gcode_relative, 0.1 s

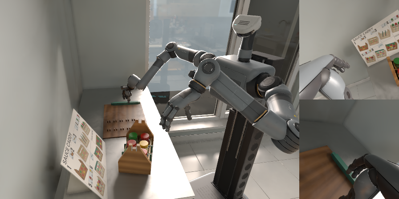R 492 -614 102, 0 0 -100, 2 -100 0, 56, tips 17 10 124, 27 83 125, 6 83 125, -13 40 66. L 568 188 398, 0 0 -100, -100 0 0, 96, tips 17 13 122, 29 -106 123, 6 -107 125, -18 -107 121. Camera 947 724 811, -39 -80 -45, -90 43 2

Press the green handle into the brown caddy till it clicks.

T1 G91 G1 X-3.4 Y-18.5 Z-5.3 A-0.1 B0.0 C-3.4 S56.4
